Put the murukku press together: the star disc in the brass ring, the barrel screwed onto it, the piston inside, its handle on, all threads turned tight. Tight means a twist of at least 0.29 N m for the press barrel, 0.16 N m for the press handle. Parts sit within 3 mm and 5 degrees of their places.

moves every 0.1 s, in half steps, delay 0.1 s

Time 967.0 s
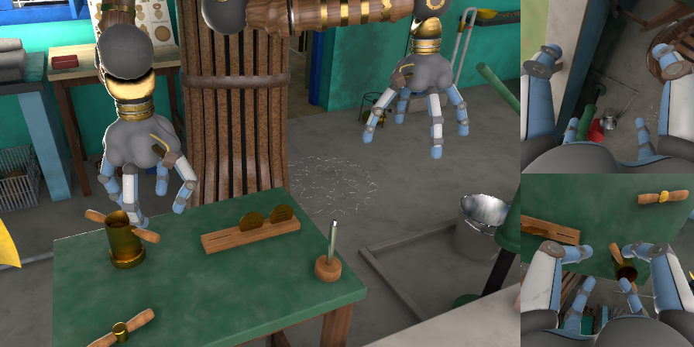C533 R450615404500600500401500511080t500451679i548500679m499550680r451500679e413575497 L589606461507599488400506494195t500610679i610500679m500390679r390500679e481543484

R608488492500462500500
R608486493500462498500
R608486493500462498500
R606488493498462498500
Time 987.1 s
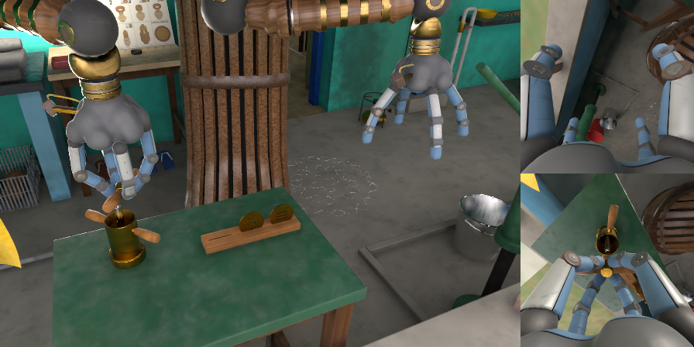C533 R437606405500600500586500552020t500480677i519496676m497519677r481504676e355527469 L589606461507599488400506494195t500610679i610500679m500390679r390500679e481543484

Rt499521487
R502498500t498521487
Rt498521487m515472482
Rt498521487
Rt498522486m515472481
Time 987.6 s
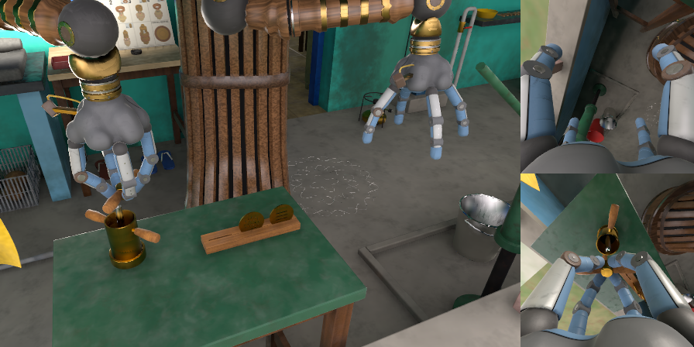C533 R437607404500600500586500552020t500480677i519496676m497519677r481504676e356527468 L589606461507599488400506494195t500610679i610500679m500390679r390500679e481543484

R492502506t498522486m516472481
R479510510t498522486
R475514509t498522486
R482512508t498522486i476520483
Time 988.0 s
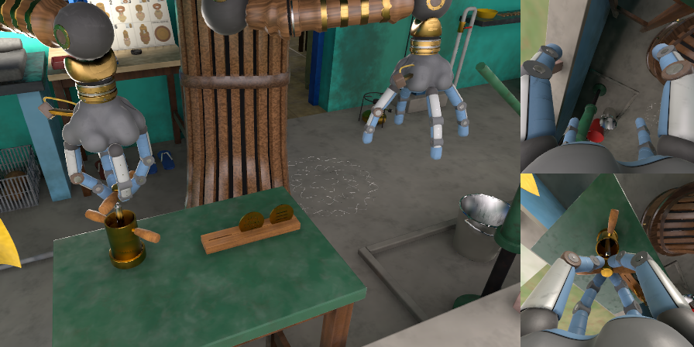C533 R434608405500600500586500552020t500480677i519496676m498519677r481504676e354528470 L589606461507599488400506494195t500610679i610500679m500390679r390500679e481543484

R490512506t498522486m517472481
R499512504500500500500t498522486
R503510503t498522486
R503508503t498522486
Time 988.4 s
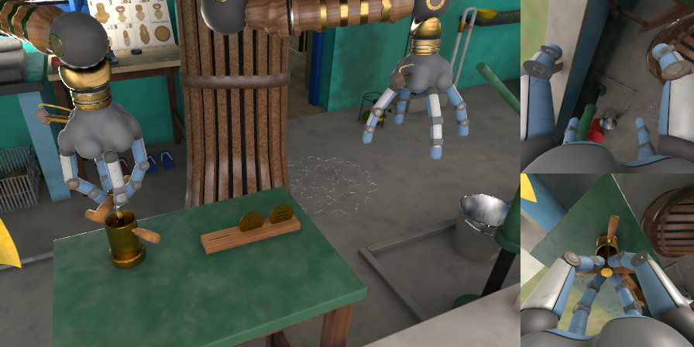C533 R432611406500600500586500552020t500480677i519496676m498519677r481504676e353529472 L589606461507599488400506494195t500610679i610500679m500390679r390500679e481543484

R502504502t498522486m518472481
Rt498522486
R502498502t498522486
Rt498522486
Rt498522486
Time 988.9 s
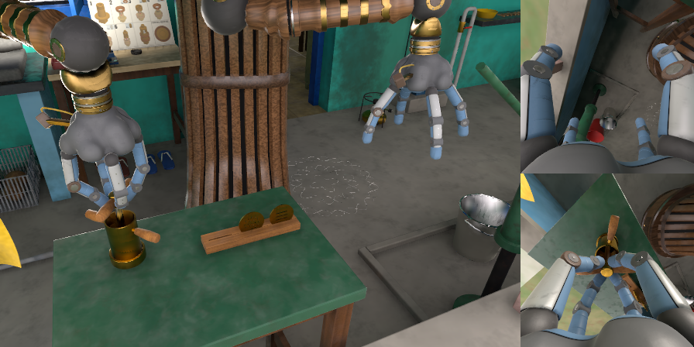C533 R432613406500600500586500552020t500480677i519496676m498519677r481504676e353530473 L589606461507599488400506494195t500610679i610500679m500390679r390500679e481543484

R502502502t498522486
R502508502t498522486
R502510502500532500500t498522486e507514504
R503510503500574500500t498522486
R503510503500596500500t498522486
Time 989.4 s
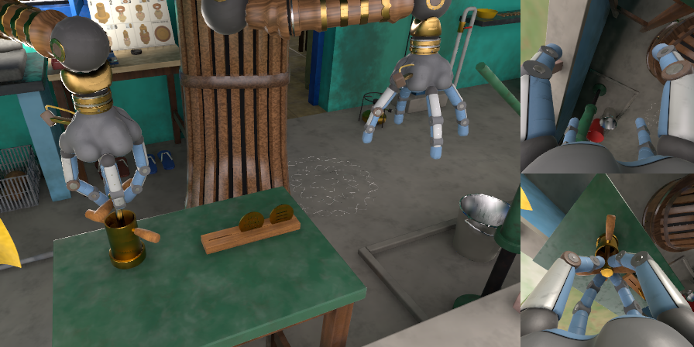C533 R432613406500600499593500536020t500480677i519496676m498519677r481504676e353531473 L589606461507599488400506494195t500610679i610500679m500390679r390500679e481543484

R502510502502602500500t498522486
R501510504502604500500t498522486
R503510505500604500500t498522486m518472480e531554527
R503510503500604500500t497522486e533550526
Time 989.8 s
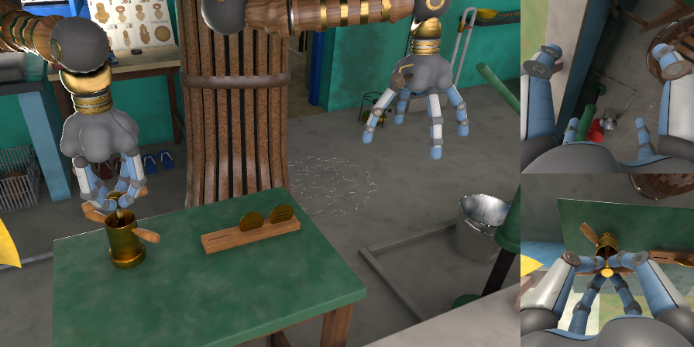C533 R432613406500600500592500460019t500480677i519496676m498519677r481504676e358542479 L589606461507599488400506494195t500610679i610500679m500390679r390500679e481543484

R503510503500604500500t497522486e541552528
R503510503500604500500t497522486e545552529
R503510503500604500500t497522486e547550527
R503510503500602500500t497522486e550548525
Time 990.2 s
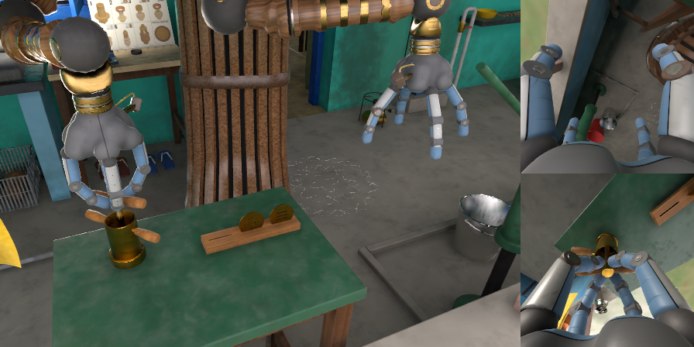C533 R432613406500600500537500407019t500480677i519496676m498519677r481504676e366553486 L589606461507599488400506494195t500610679i610500679m500390679r390500679e481543484

R503510503500602500500t497522486e550546525
R502508502500604500500t497522486e552542524
R502508502500604500500t497522486e552538524
R503510503500604500500t497522485e552534522
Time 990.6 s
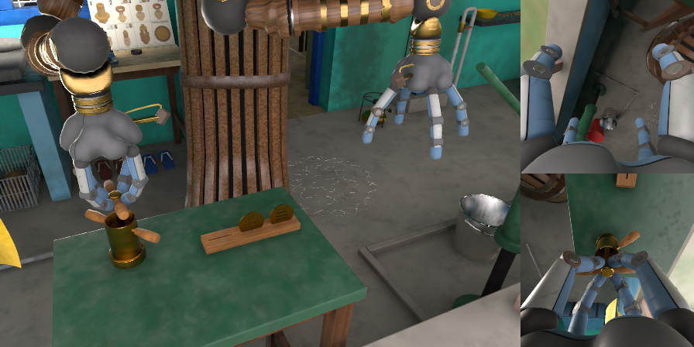C533 R432613406500600500460500408019t500480677i519496676m498519677r481504676e376563491 L589606461507599488400506494195t500610679i610500679m500390679r390500679e481543484

R503510503500602500500t497522486e551532522
R502508502500572502500t497522486e536522514
R501508504500530502500t497522486e515510507
Rt497522486
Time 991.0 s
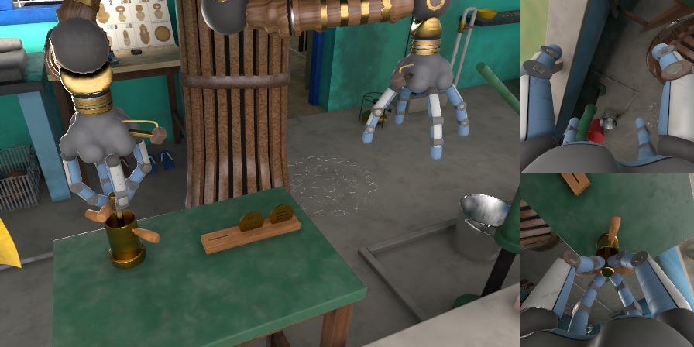C533 R432613406500600501415500448019t500480677i519496676m498519677r481504676e385569495 L589606461507599488400506494195t500610679i610500679m500390679r390500679e481543484

Rt497522486
R502510502t497520488i476514485m513472482r524485485
R503506503t499509495i490504495m504488494r511496495
R503500503t500499500i500501500m501500500r500500501
R502498502t500499500i501501500m500501500r499499500
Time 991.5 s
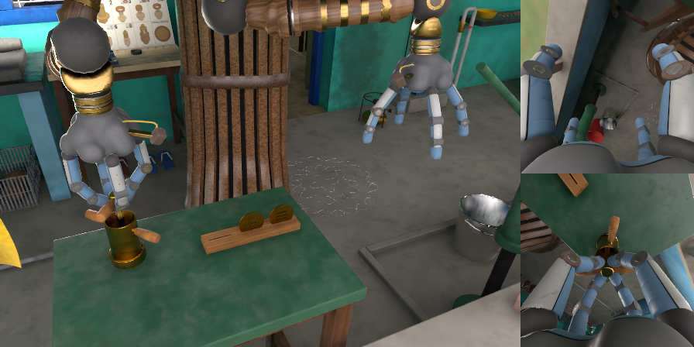C533 R432613406500600501414500448020t500479677i519495676m497520677r481506676e386569495 L589606461507599488400506494195t500610679i610500679m500390679r390500679e481543484

Rt500499500i502501500m501501500r498499500
R502498502t500498499i502501499m501502499r498498499
R502494502t500496500i504501500m502504500r497498500
R502484502t500488501i513504502m503514501r488496501
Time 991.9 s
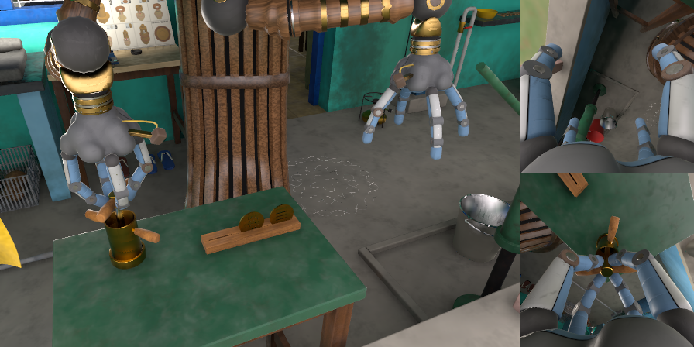C533 R432613406500600501414500448026t500476677i522495676m497522677r478506677e386569495 L589606461507599488400506494195t500610679i610500679m500390679r390500679e481543484

R502468502t500482501i522505502m503520501r479495501
R502462502t500483501i520504502m501519501r479496502
R500462500i512501501r487498501
R500474500500468500500i505500501r495499501e478480481
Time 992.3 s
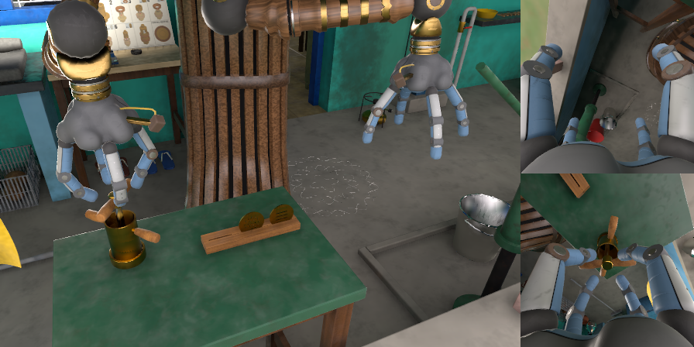C533 R432606406500600500414500448064t500458678i542500678m500541678r458500678e385568493 L589606461507599488400506494195t500610679i610500679m500390679r390500679e481543484

R502490500500424500500e460470479
R500498502500402500500e452466477
R500500502500396500500
R502500502500396498500e452460475
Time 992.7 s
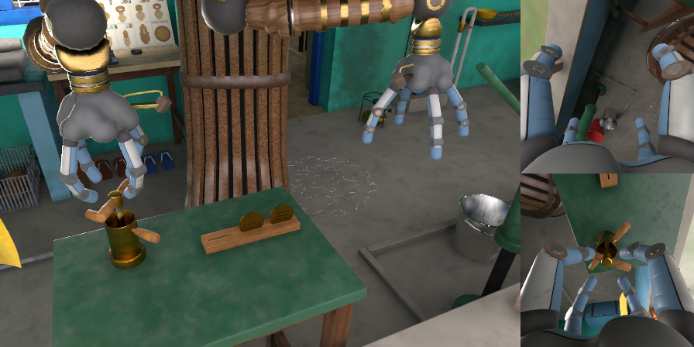C533 R432604406499600500457499410069t500455678i545500679m500545679r455500679e378563490 L589606461507599488400506494195t500610679i610500679m500390679r390500679e481543484

R502500502502396498500
R502498502502396500500
R502498502500396500500e457452472
R502498502500396498500
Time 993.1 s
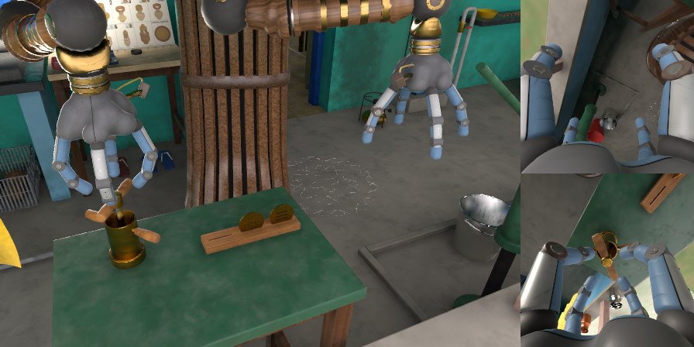C533 R432605406499600500535500406069t500455678i545500679m500545679r455500679e368554485 L589606461507599488400506494195t500610679i610500679m500390679r390500679e481543484

R500500502500396498500
R502500502500396500500e466446470
R502498502500396500500
R502498502500398500500
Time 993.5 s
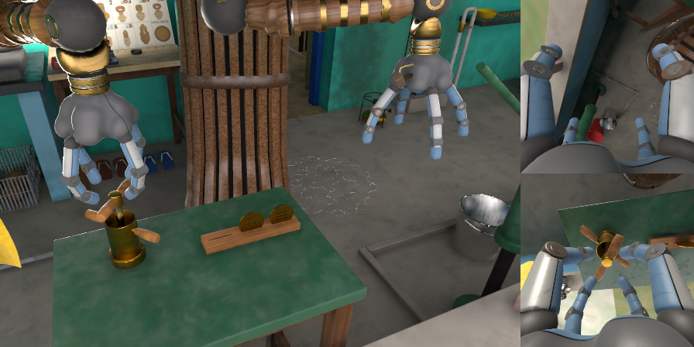C533 R432605406499600499592500461069t500455678i545500679m500545679r455500679e359543479 L589606461507599488400506494195t500610679i610500679m500390679r390500679e481543484

R502498502500400500500
R502498500500400500500
R502498500502400498500e484448472
R502500502502402498500
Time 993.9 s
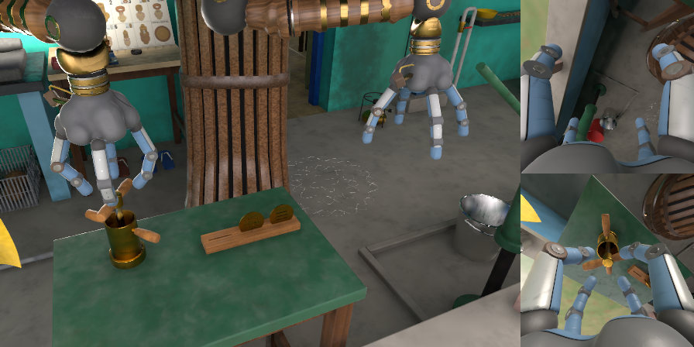C533 R432605406500600500593500537069t500455678i545500679m500545679r455500679e353532474 L589606461507599488400506494195t500610679i610500679m500390679r390500679e481543484

R502498502500402500500
R502498502498400500500
R502498502500400500500e493452476
R501504504500416500500
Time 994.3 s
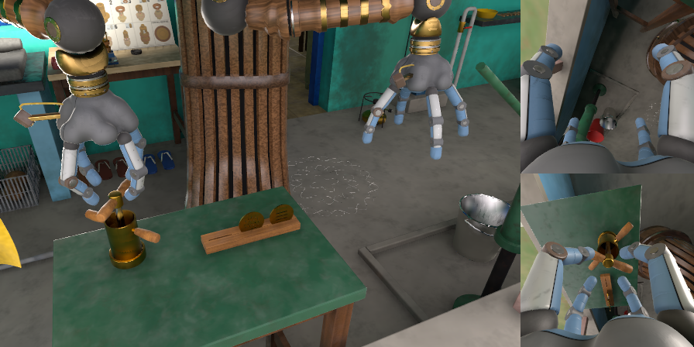C533 R432606406500600500541500591069t500455678i545500679m500545679r455500679e350521469 L589606461507599488400506494195t500610679i610500679m500390679r390500679e481543484

R501518506500456500500
R503526507500504498500
R503516505500556500500
R501514504500588500500t500499501m500501501
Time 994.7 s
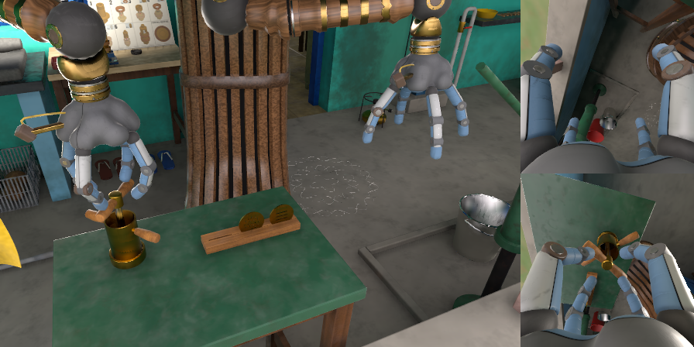C533 R432608406500600500522500597069t500455678i545500679m500545678r455500679e350518467 L589606461507599488400506494195t500610679i610500679m500390679r390500679e481543484

R501514504500600500500t500502500i496500499m500498500r504500499e513552523
R501514504502602500500t500505499i491500497m500493499r509500497e516550522
R501514504502604500500t500506498i490500497m500492498r510500497e519554523
R501514504500606500500
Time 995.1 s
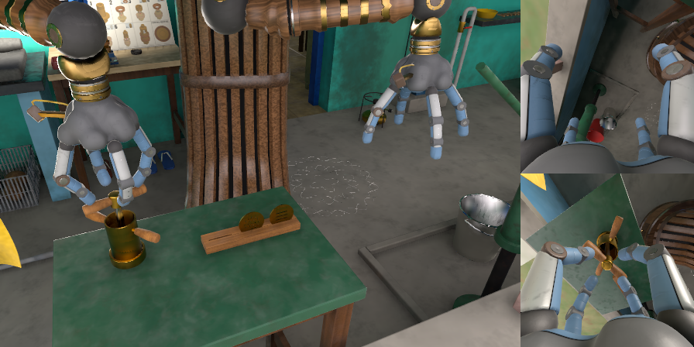C533 R432608406500600499583500556067t500456678i539500677m500543677r461500677e351527472 L589606461507599488400506494195t500610679i610500679m500390679r390500679e481543484

R503512505500606498500i499500500m500496500r501500500
R505512505502606498500t500502501i503500501m500500501r497500501
R505512505502606498500t500501501i505500501m500503501r495500501
R505512505500606498500t500500501i505500501r495500501e533556528
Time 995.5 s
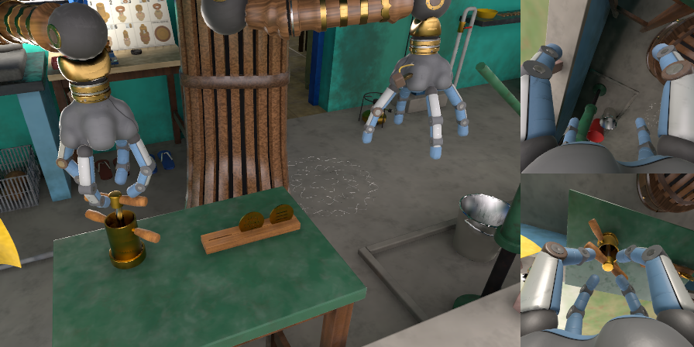C533 R432608406499600500598501480060t500458677i537500677m500538676r463500676e356539478 L588606461507599488400506494195t500610679i610500679m500390679r390500679e481543484

R505512503498606498500i504500501m500504502r496500501e534554530
R505512503498606498500t500499501i503500501m500505502r497500501e540556532
R503512503498606498500e544556534
R504512501498606498500i502500501r498500501e545556535
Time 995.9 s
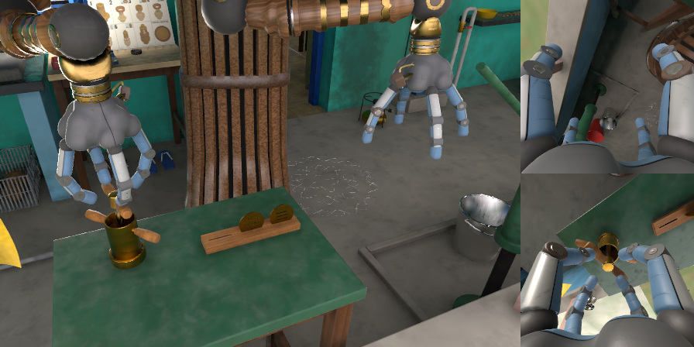C533 R432608407499600501554501416061t500458677i541500678m500538676r459500678e364550483 L589606461507599488400506494195t500610679i610500679m500390679r390500679e481543484

R504512501498606498500t500498501m500505502e548552533
R502512500496606499500e550548532
R502512502496606501500m500506502r499500500e552546532
R502512502498606502500e553542528
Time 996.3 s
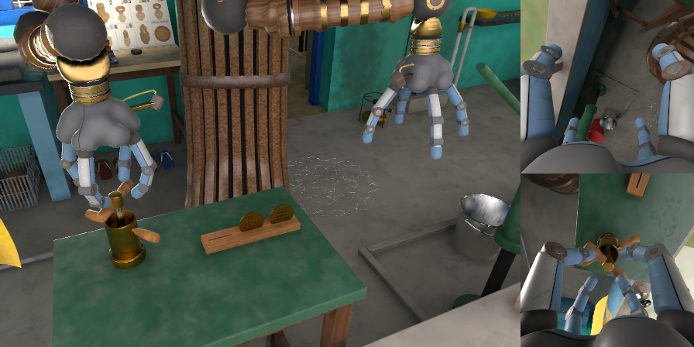C533 R432608406500600501478501403061t500457677i543500679m500538676r457500678e374560489 L589606461507599488400506494195t500610679i610500679m500390679r390500679e481543484

R502512502498608502500t500499501m500504502r501500500e552536526
R500512502498608502500t500499501i499500499e550532524
R500512502498606502500t500500501m500503502e551530522
R499512504500596502500e545524518
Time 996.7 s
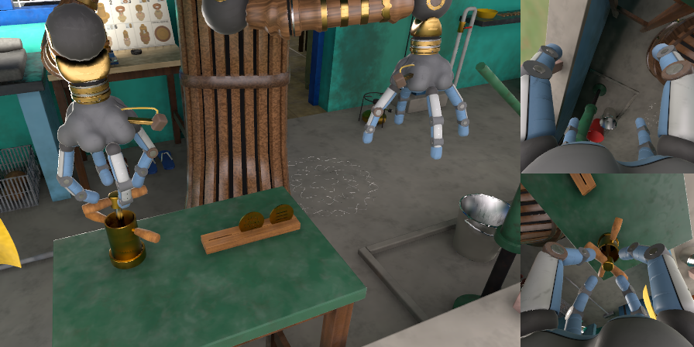C533 R433608406501600501414501448061t500458677i542500678m500539676r458500678e385568494 L589606461507599488400506494195t500610679i610500679m500390679r390500679e481543484

R499512504500558502500t500499501
R499512504499520504500i501500501m500504502
Rr499500500
Rt500498501m500505502
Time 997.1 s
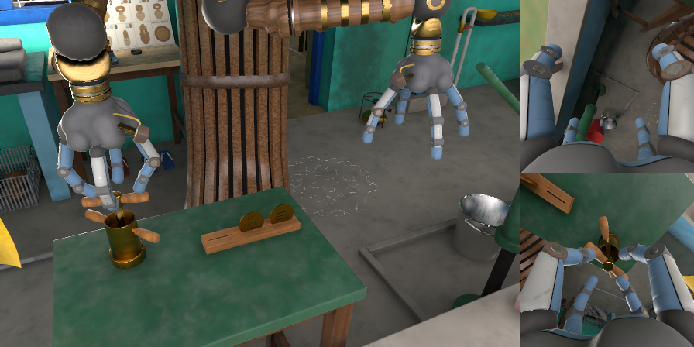C533 R433608406501600500402501481061t500458677i542500678m501539676r458500678e390571496 L589606461507599488400506494195t500610679i610500679m500390679r390500679e481543484

R497506503i501500500
R498488500r499500500
R498472498500492502500
R500476500500454502500t500498501i502500500m499503501r498500500e472480477
R502490502500416500500e456474478
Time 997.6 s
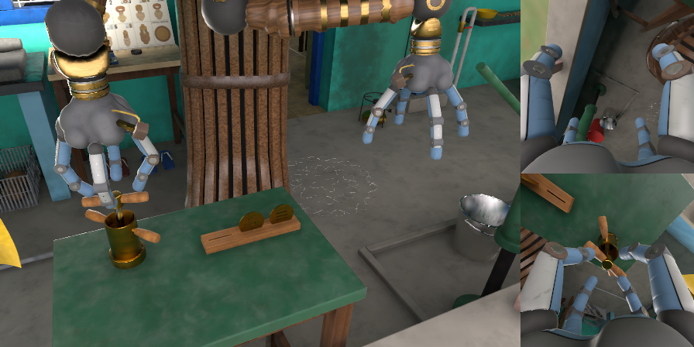C533 R432606406500600500402500478067t500456678i543500678m501543678r457500678e390570494 L589606461507599488400506494195t500610679i610500679m500390679r390500679e481543484

R499498504500400500500e453472479
R500500502500398500500
R500500502500398500500e454464477
R500500502500398500500
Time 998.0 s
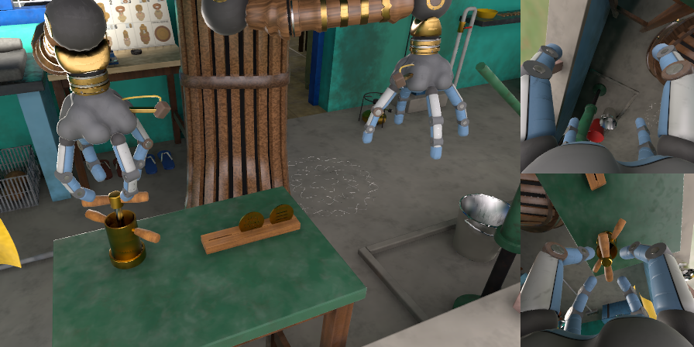C533 R432605406500600500440500420070t500455679i545500679m500545679r455500678e380564491 L589606461507599488400506494195t500610679i610500679m500390679r390500679e481543484

R500498502502398500500
R502498502502398500500e454456469
R502500500500398498500
R502500502500400498500
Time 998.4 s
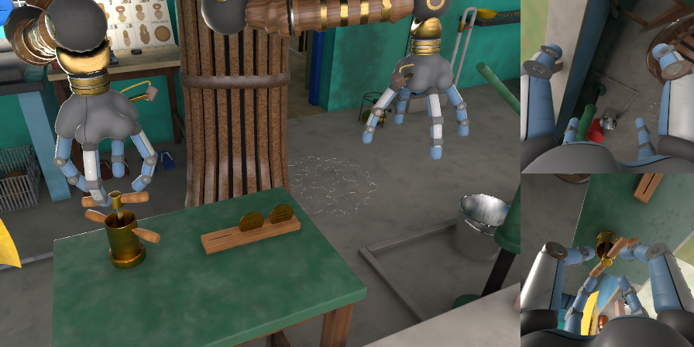C533 R432605406499600500516500401070t500455679i545500679m500545679r455500678e369556486 L589606461507599488400506494195t500610679i610500679m500390679r390500679e481543484

R502498502500400498500e461450471
R502498502500398500500
R502498502500398500500
R502498502500398500500
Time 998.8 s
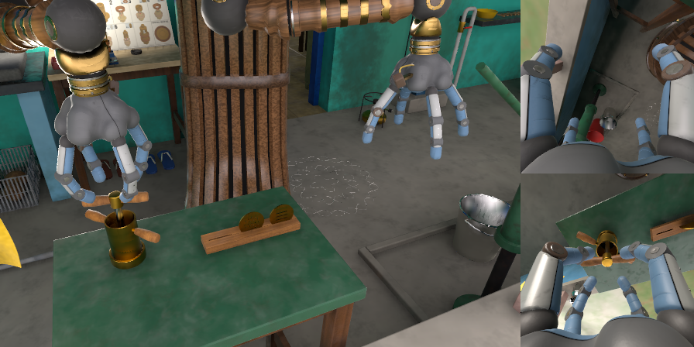C533 R432605406500600499581500441070t500455679i545500679m500545679r455500678e360545480 L589606461507599488400506494195t500610679i610500679m500390679r390500679e481543484

R500498502500398500500e474444470
R502500502502398500500
R502500500500398500500
R502498500500400498500
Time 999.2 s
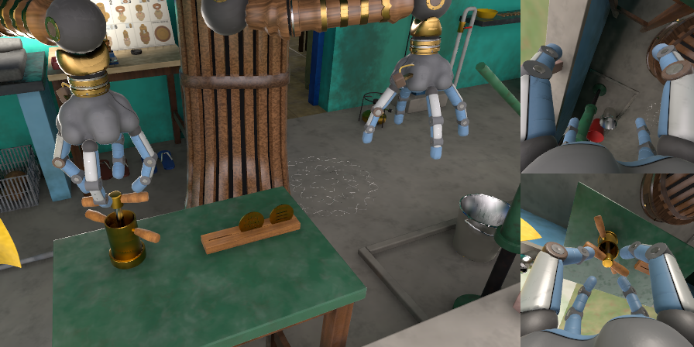C533 R432606406499600499600501506070t500455679i545500679m500545679r455500678e354533475 L589606461507599488400506494195t500610679i610500679m500390679r390500679e481543484

R502498502500402498500
R502498502500402500500e490448473
R502498502500402500500
R502498502500402500500
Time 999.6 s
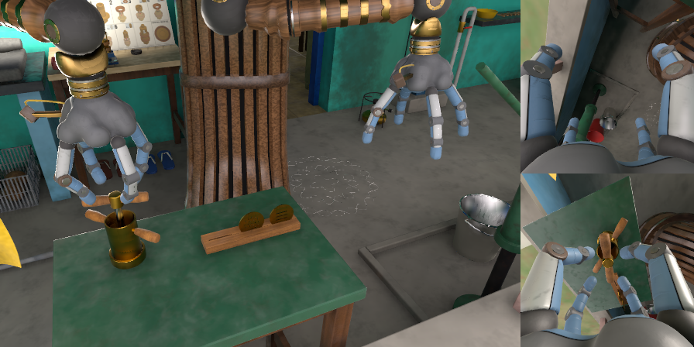C533 R432606406500600500559500580070t500455679i545500679m500545679r455500678e351523470 L589606461507599488400506494195t500610679i610500679m500390679r390500679e481543484

R502500502500404500500
R502500502500406500500
R501510504500436500500
R500524508500480500500
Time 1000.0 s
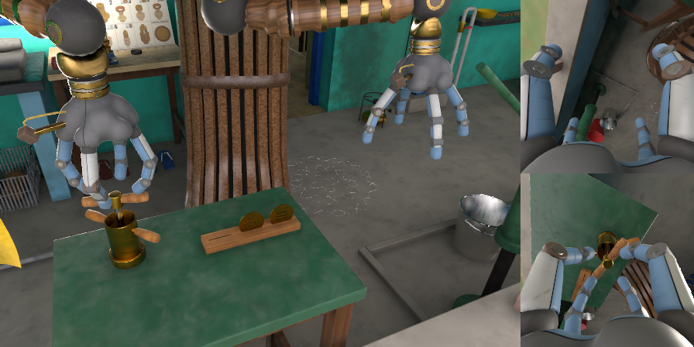C533 R432606406500600500489500599070t500455679i545500679m500545679r455500678e350514465 L589606461507599488400506494195t500610679i610500679m500390679r390500679e481543484

R501522506500532498500
R501518506500574498500r500500501e507540516
R501518504500594500500i499501502
R502518502500600500500i499502502r500501502
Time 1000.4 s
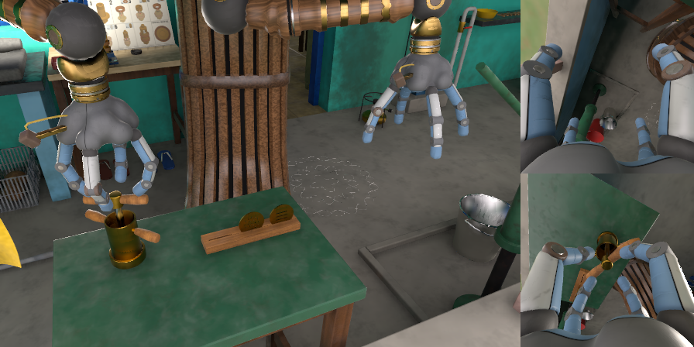C533 R432608406501600500505500600070t500455679i545498677m500545679r455499678e350517467 L589606461507599488400506494195t500610679i610500679m500390679r390500679e481543484

R501518504500602500500
R503518505502604500500i500502502
R503518505502606500500i500502502r501500502e521558525
R501518504500606500500i500502502e521556527
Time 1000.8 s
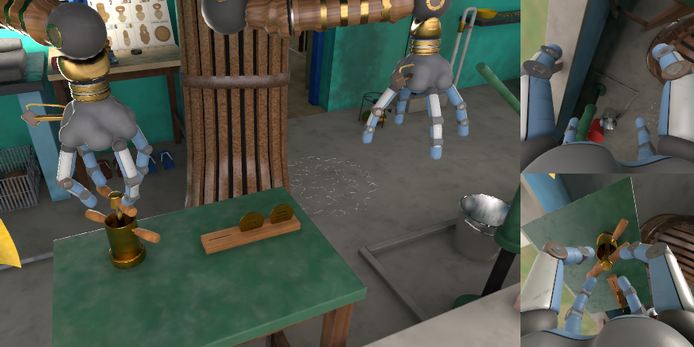C533 R432608406500600500573500569070t500455679i545499678m500545679r455500678e352528472 L589606461507599488400506494195t500610679i610500679m500390679r390500679e481543484

R501518504500604500500i500502502e524558528
R503520505500604500500e528560529
R503520505500606500500i500502502
R501520504502606500500
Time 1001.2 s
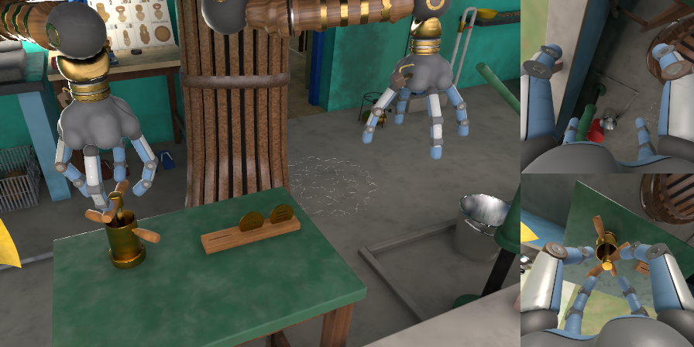C533 R432608406500600499600500497070t500455679i545500678m500545679r455500679e356538478 L589606461507599488400506494195t500610679i610500679m500390679r390500679e481543484

R501520504502604500500
R503520505502604500500i501501502r501501501e543554528
R503520505502606502500e543552526
R503520505502606502500i501500502e549552527
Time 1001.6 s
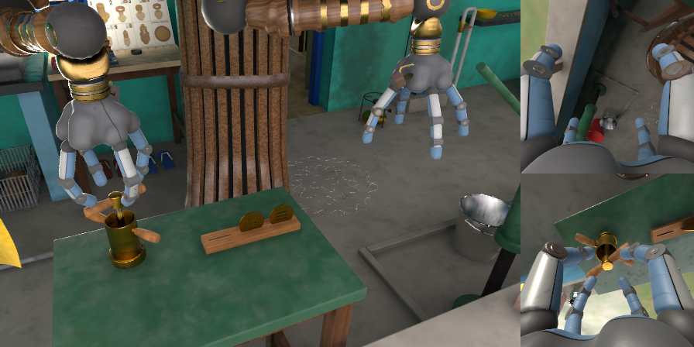C533 R432608406500600500568499427070t500455679i544501679m500545679r455500679e363550484 L589606461507599488400506494195t500610679i610500679m500390679r390500679e481543484

R502520502500604500500e551550530
R502520502500604500500e551548528
R501520504502606500500e554546526
R501520504502606500500i502500501e556540525
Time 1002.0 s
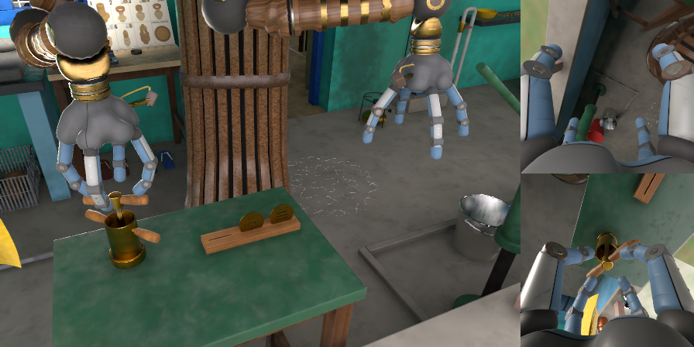C533 R432608406500600499496500400070t500455679i544500679m500545679r455500679e373560489 L589606461507599488400506494195t500610679i610500679m500390679r390500679e481543484

R501520504502606502500e554536524
R501520504500606502500e552534524
R501520504500604500500e551530522
R501520504500604500500e549526521
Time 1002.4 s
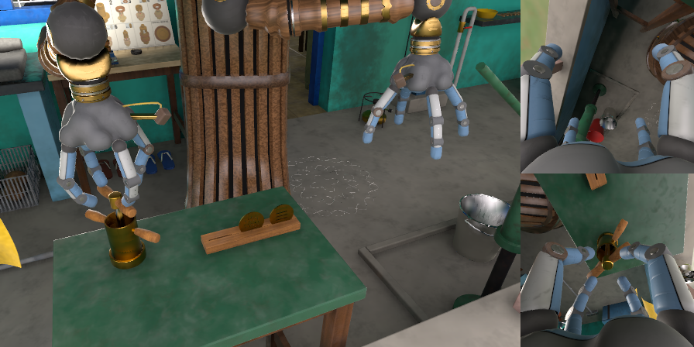C533 R432608406500600500426500433070t500455679i545500679m500545679r455501679e384568494 L589606461507599488400506494195t500610679i610500679m500390679r390500679e481543484

R501520504500578500500r500499501
R501520504500536500500
Ri501500501
hold
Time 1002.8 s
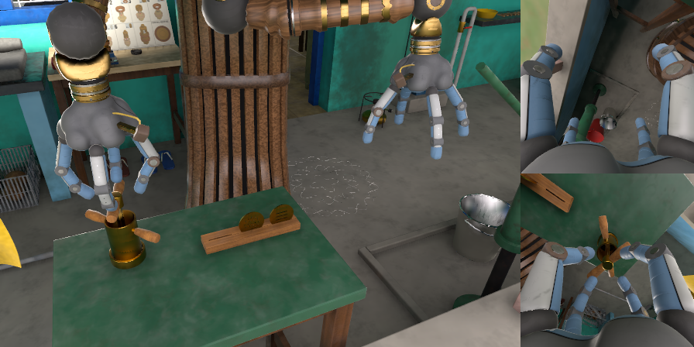C533 R432608406500600500402500481070t500455679i545500679m500545679r456501679e391571496 L589606461507599488400506494195t500610679i610500679m500390679r390500679e481543484

Rr499499501
R500504502
R500480498r499498501e491490484
R500472498502474500500e473478475
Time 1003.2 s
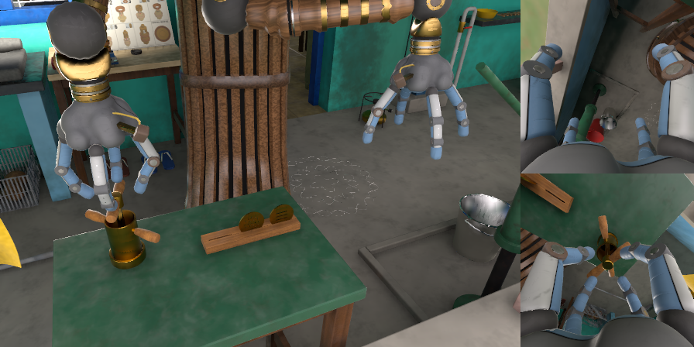C533 R432608406500600500402500481070t500455679i545500680m500545679r455500679e391571496 L589606461507599488400506494195t500610679i610500679m500390679r390500679e481543484

R500480502500432500500i499500499r500500499e460474477
R499494504500406500500e455474480
R499498504500400500500
R502500502500398500500e454466477
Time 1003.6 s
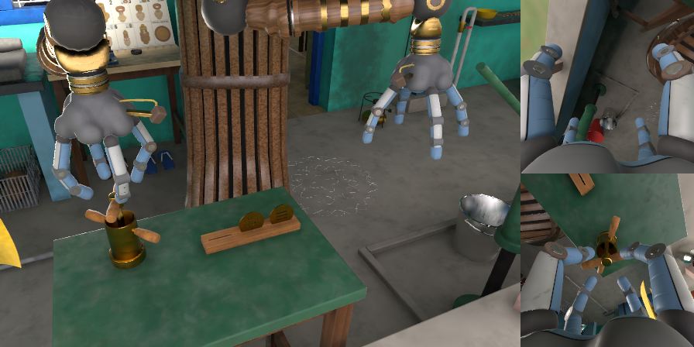C533 R432605406500600500426500433070t500455679i545500679m500545679r455499679e383566492 L589606461507599488400506494195t500610679i610500679m500390679r390500679e481543484

R502500502500398500500
R500500502502398500500e452460475
R502500502502398498500
R502500502500400498500e455454473
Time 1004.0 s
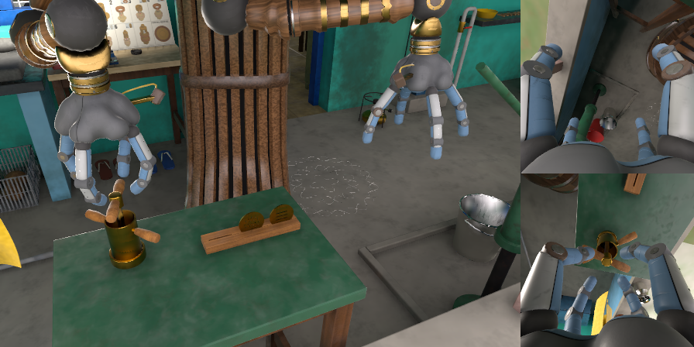C533 R432605406499600500496500400070t500455679i545500679m500545679r455500679e373559488 L589606461507599488400506494195t500610679i610500679m500390679r390500679e481543484

R502500502500400500500
R500498502500398500500
R502498502500398498500
R502498502500398498500e466448470
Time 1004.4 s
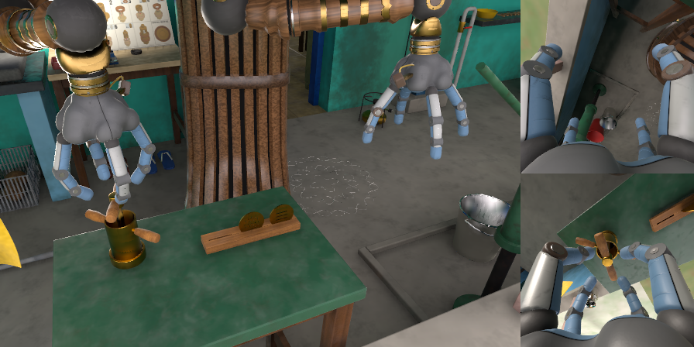C533 R432605406499600499568500426070t500455679i545500679m500545679r455500679e363549482 L589606461507599488400506494195t500610679i610500679m500390679r390500679e481543484

R502500502500400500500
R502500500500400500500
R502498502502398500500
R502498502500398500500e480446471
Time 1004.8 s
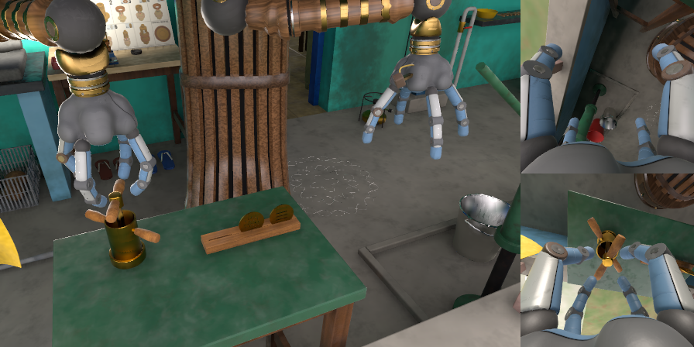C533 R432606406500600500600500496070t500455679i545500679m500545679r455500678e356538477 L589606461507599488400506494195t500610679i610500679m500390679r390500679e481543484

R503500503500398498500
R502500502500398500500
R502498502500398500500
R502498502500400500500
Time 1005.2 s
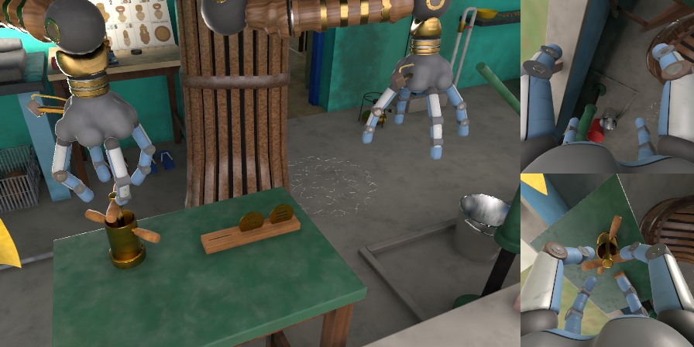C533 R432606406500600500573500568070t500455679i545500679m500545679r455500679e351527471 L589606461507599488400506494195t500610679i610500679m500390679r390500679e481543484

R502498502500402500500e495454476
R502498502500404500500
R502498500500404498500
R501508504500422498500
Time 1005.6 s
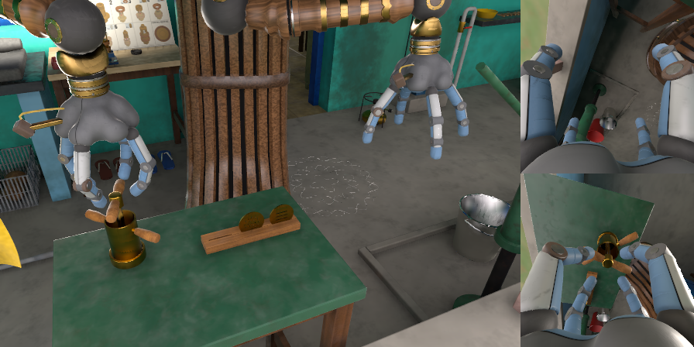C533 R432606406500600500506500600070t500455679i545500679m500545679r455500679e350516467 L589606461507599488400506494195t500610679i610500679m500390679r390500679e481543484

R501522506500462500500
R503526507500510500500
R503516507500558500500e506528510
R501516506500588500500m500500501
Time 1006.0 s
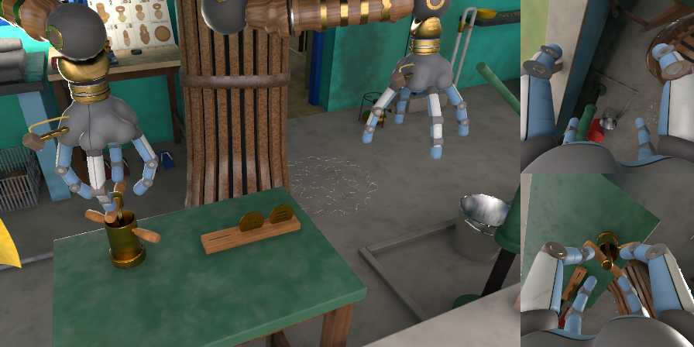C533 R432608406500600500491500600070t500455679i545500679m501545678r455500679e350515466 L589606461507599488400506494195t500610679i610500679m500390679r390500679e481543484

R501514504502598500500t500501500
R502514502502602500500
R502514502502604500500m499501502
R501514504502604500500
